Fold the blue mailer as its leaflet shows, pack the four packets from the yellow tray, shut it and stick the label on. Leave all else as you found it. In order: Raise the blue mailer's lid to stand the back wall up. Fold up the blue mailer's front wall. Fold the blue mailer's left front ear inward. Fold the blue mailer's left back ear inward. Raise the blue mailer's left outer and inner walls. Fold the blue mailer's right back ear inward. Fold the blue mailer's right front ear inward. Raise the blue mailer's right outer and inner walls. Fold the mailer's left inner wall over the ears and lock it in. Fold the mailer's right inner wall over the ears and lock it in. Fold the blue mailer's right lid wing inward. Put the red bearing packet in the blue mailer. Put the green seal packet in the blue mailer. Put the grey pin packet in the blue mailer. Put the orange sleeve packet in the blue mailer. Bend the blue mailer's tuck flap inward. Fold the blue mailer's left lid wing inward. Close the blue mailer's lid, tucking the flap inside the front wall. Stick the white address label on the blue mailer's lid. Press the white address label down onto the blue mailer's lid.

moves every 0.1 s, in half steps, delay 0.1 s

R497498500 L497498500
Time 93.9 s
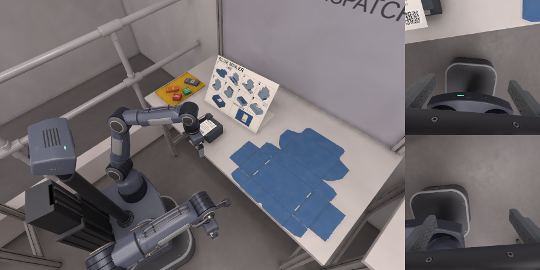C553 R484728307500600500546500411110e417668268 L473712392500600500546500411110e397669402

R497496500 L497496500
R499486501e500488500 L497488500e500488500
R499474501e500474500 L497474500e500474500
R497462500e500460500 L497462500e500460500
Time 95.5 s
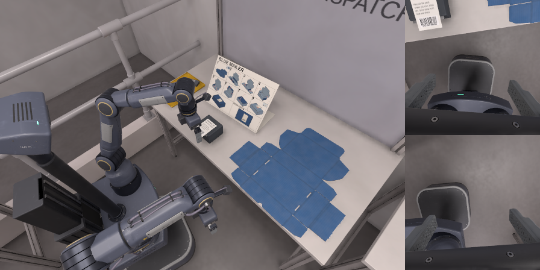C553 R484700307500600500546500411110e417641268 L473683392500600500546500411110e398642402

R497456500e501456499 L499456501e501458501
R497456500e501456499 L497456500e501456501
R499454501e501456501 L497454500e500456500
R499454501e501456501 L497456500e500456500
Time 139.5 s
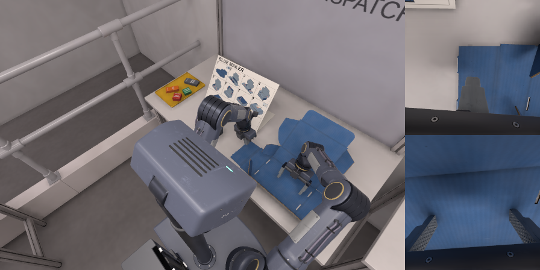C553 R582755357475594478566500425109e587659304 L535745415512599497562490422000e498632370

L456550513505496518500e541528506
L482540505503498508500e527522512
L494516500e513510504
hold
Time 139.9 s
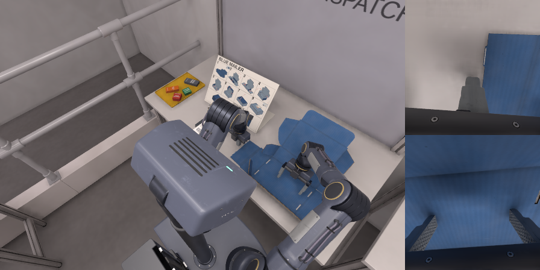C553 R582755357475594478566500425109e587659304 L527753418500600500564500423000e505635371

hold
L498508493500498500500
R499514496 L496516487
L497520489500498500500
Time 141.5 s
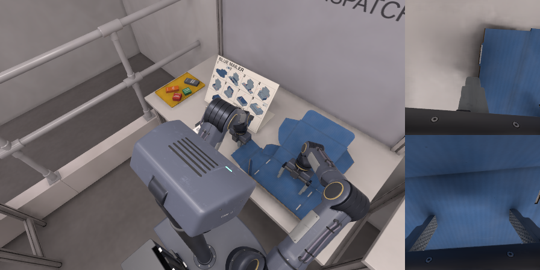C553 R582755357474594477566500425109e587660304 L529750414503600496566496425000e503634369

L521476476487502487500
R496514499 L525480469486500486500
L529484464484500488500
R497514497 L533476460481502485500
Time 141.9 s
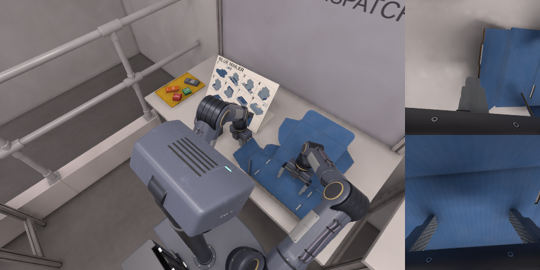C553 R582755357474594477566500425109e587660304 L531744411510599489565485426000e497631370

L535468458480502483500
L531450466486500486500
L532440461490500490500
L539440454494500494500e487478468
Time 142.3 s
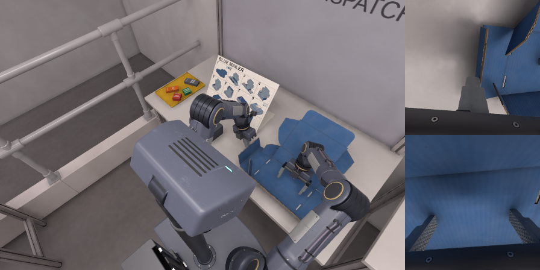C553 R582755357474594477566500425109e587660304 L538736404519596478562471427000e492629370

L543450450496500496500e495482465
L550460443496500496500
L550470440493500493500
L553484437489500489500
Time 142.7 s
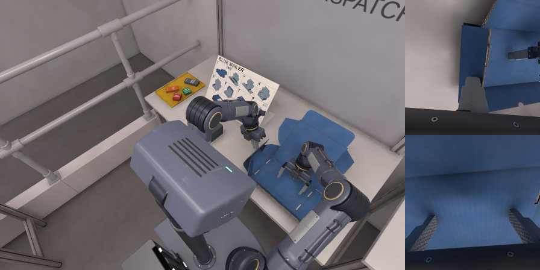C553 R582755357474594477566500425109e587660304 L547727393522594475562467429000e490625364

L550496440483500486500
L533502460487500490500
L511502486
hold
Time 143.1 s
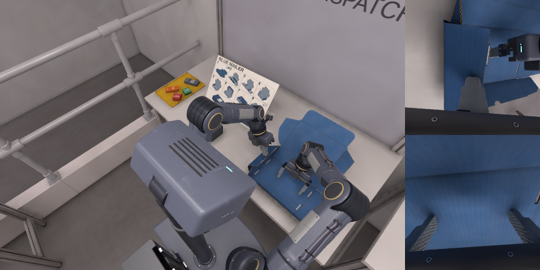C553 R582755357474594477566500425109e587660304 L555726384528590467559456432000e491625363

hold
L518508479493500493500
L535516458486500486500
L542524451483500483500
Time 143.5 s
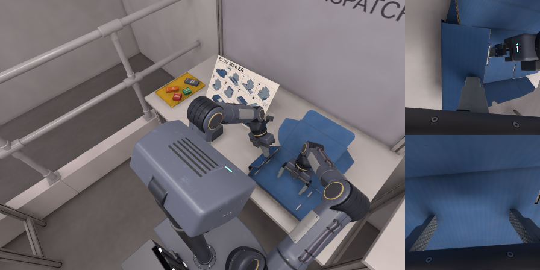C553 R582755357474594478566500425109e587660304 L556726382530589465558454433000e491626364

L535524458483500486500
L521518473489500492500
L507510490496498496500
hold
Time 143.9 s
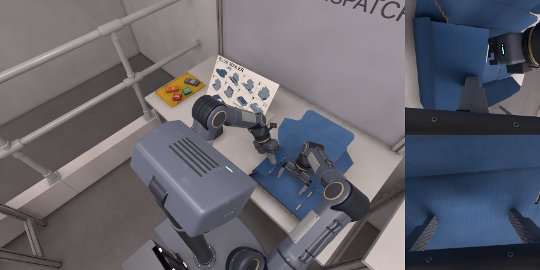C553 R582755357474594477566500425109e587660304 L563730374538581456553441439000e494629368

L497502500500500500500
hold
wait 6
L494502503503500503500
L476492524509500508500
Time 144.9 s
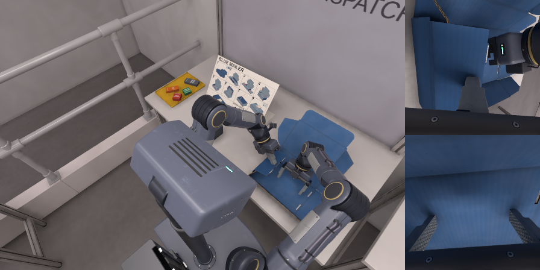C553 R582755357474594477566500425109e587660304 L563730374539581455553441439000e494629368

L457482547514500514500
L444474560520500517500e480482478
L442476563520500517500e483484478
L446492562517500514500
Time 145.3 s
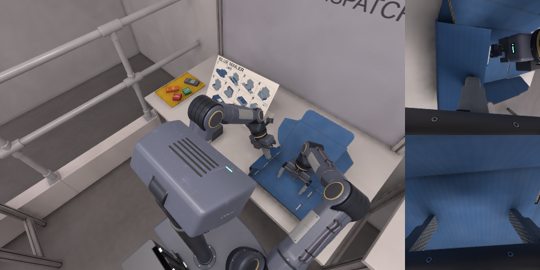C553 R582755357474594477566500425109e587660304 L558728380534585461556448436000e491626366

L447512560513500513500
L448524556510500510500
L448528556510500510500
L450528554511500508500
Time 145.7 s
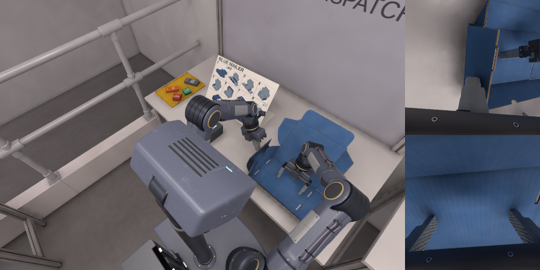C553 R582755357474594477566500425109e587660304 L546728394525592471561462430000e489626366

L455524552510500507500
L469514532
L487506513
L499500501501500501500
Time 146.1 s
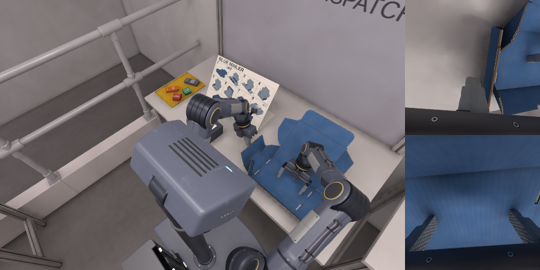C553 R582755357474594477566500425109e587660304 L537733404521595476562468428000e489627369

hold
L500498497
R497510497 L499494499
R500488503 L494464503501504499500
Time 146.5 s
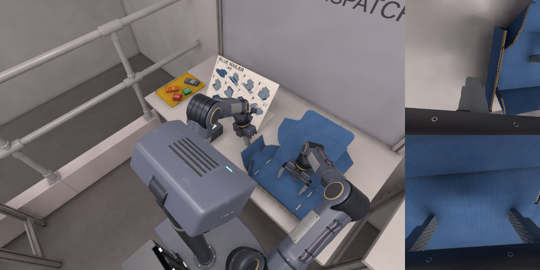C553 R582755357474594477566500425109e587660304 L537733404520595477562469428000e490627369

R502464507500500500460 L492436509503512500500
R506446503506500497460 L497436500508526500500
R514448488511500494460 L505458489514538500500
R529464461522502488460 L514476480517546500500
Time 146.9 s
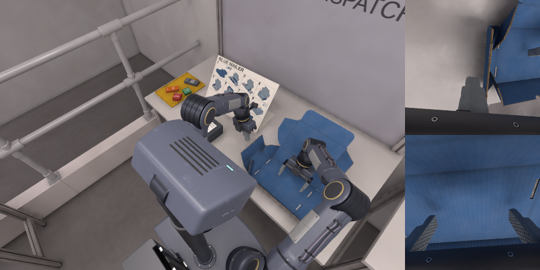C553 R582749358475594478566500425101e586657302 L536723406518596478555471422000e485625366

R543480436534502485460 L518482476517552500500
R550488420541502481460 L521486473517554500500e508496483
R553490417542502480460 L524488470517554500500
R555492423539502482460 L526492467517554500500
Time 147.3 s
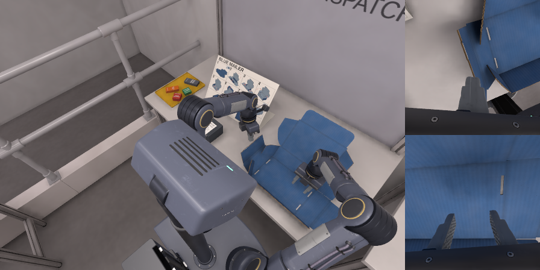C553 R589744349483598495565508425051e586643283 L539720402513598483529480406000e484623363

R560496430537502485471 L532496461514552500500
R571500441532500490500 L542504451511554500500
R581504451528498494500 L550508440510556501500
R589508461524498498500 L554510436509556503500
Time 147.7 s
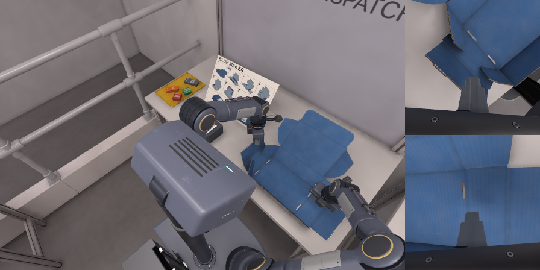C553 R603743333496597526567522429000e585637260 L547719393507599491486492401000e486623360

R591512469520498500500e542544440 L556510434509554503500
R585520490516498498500 L554512433509554503500
R578528514511498500500 L554514433509554503540
R566536541 L547524443507548501540
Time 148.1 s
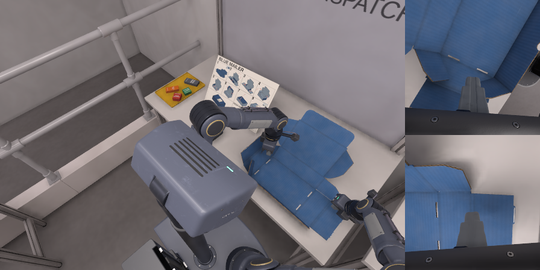C553 R622746327496592540568532434000e593645249 L559721380502600495448497414000e494624356

R559542554 L542538451506540500540
R535530542 L529564464504526499540e554524485
R512510517 L518582476503514500540
L507594484500506500540
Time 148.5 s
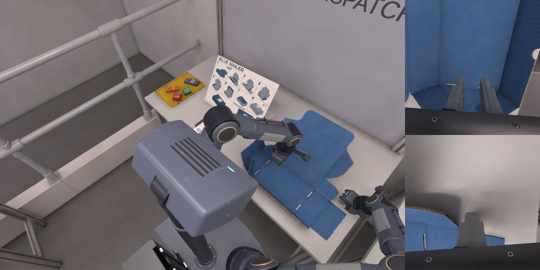C553 R634754335495591542568534435000e602656255 L568729370500600499426500432029e504628353

L506596491500502500540
L501588496500500500540
L499572499501500499538
L497546500500500497500
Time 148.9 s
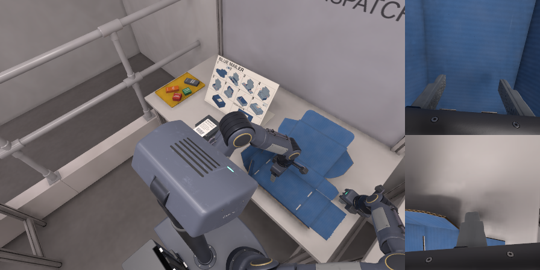C553 R634753335495591542568533435000e602656256 L569749367499600500424499435087e515635354

L497528500
L497518500
L497516500
L497514500
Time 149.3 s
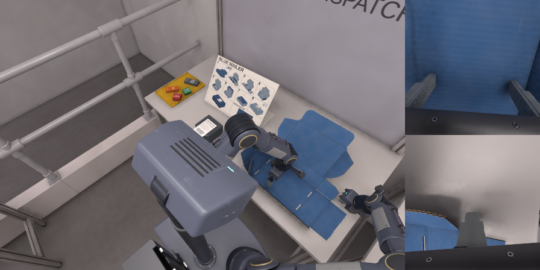C553 R634753335496591542568533435000e602656256 L569756367500600500424500435110e518638355

hold
hold
hold
R486498517
R474498530
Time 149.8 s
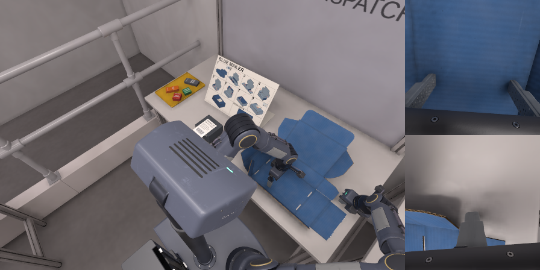C553 R634753335496591542568533435000e602656256 L569756367500600500424500435110e519639355

R466492523
R465482505
R456470494
R441462495
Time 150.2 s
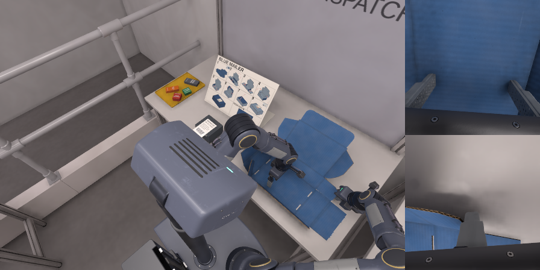C553 R629752338496591541568533434000e600654258 L569756367500600500424500435110e519639355

R429458504
R422462514501500501500
R425470525
R430478535
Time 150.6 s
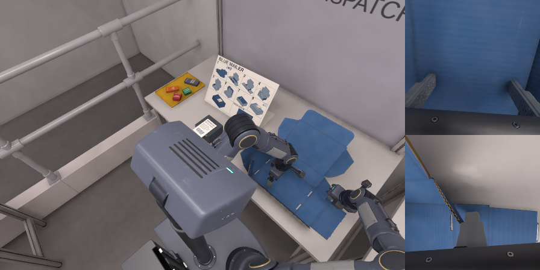C553 R617745338496591542568533435000e593645257 L569756367500600500425500434110e519639355

R437488550
R446496556
R465500542
R489500517
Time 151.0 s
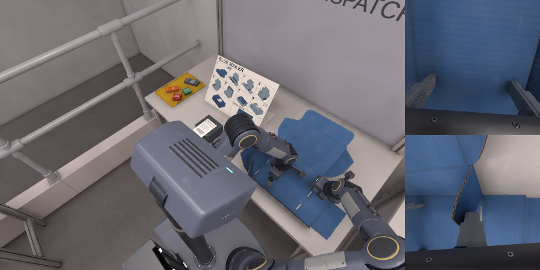C553 R604742348496591542568533434000e589641264 L569756367500600500425500434110e519639355

R521498476
R547496440
R565504427e520516436
R564514431
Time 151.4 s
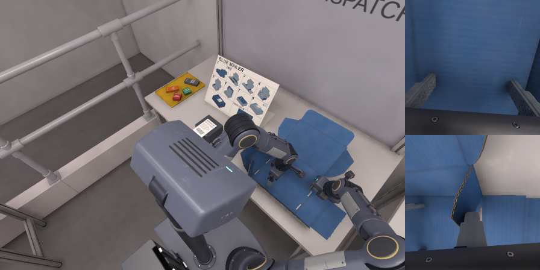C553 R607742344496591542568533434000e590641261 L569756367500600500425500434110e519639355

R534516419
R499510401
R469510394
R453514405
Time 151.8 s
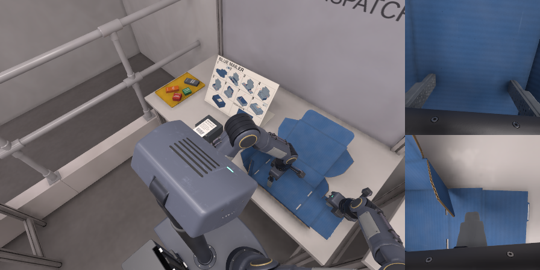C553 R615745327496591542568533435000e590642248 L569756367500600500425500434110e519639355

R437524413
R430526429
R450518457
R479506482
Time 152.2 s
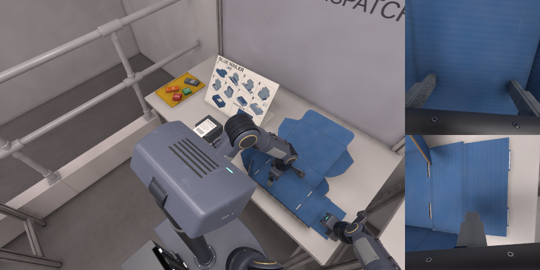C553 R603749309496591542568533435000e583638237 L569756367500600500425500434110e519639355

hold
hold
hold
hold
